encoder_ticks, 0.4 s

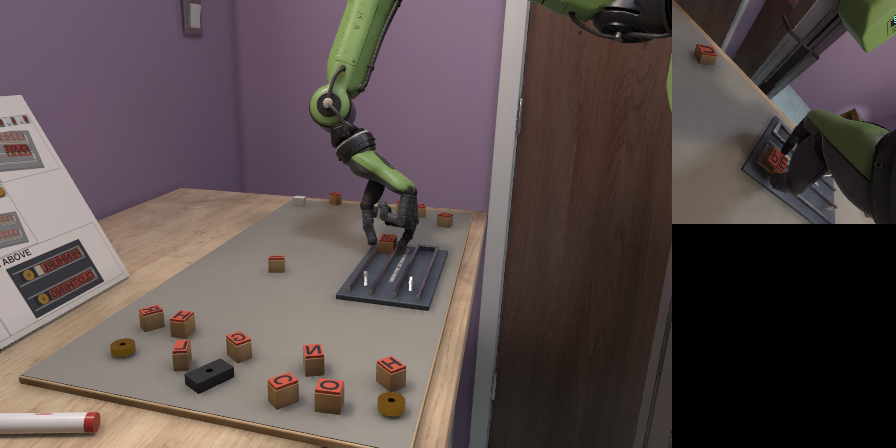R joints -63 139 93 51 8, 397 -312 42, 18 14 -97, -70 71 -3, 19, tips 15 23 124, 15 71 125, 6 43 74, -10 40 66. Torso joints 738. Base. Camera 871 387 320, -46 -84 -29, -88 48 0
1326,3625,3112,2626,2135,19,15,23,124,15,71,125,6,43,74,-10,40,66,738,0,0,2048

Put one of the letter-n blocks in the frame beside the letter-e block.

1329,3624,3112,2628,2136,19,15,23,124,15,70,125,6,43,74,-10,40,66,763,0,0,2048
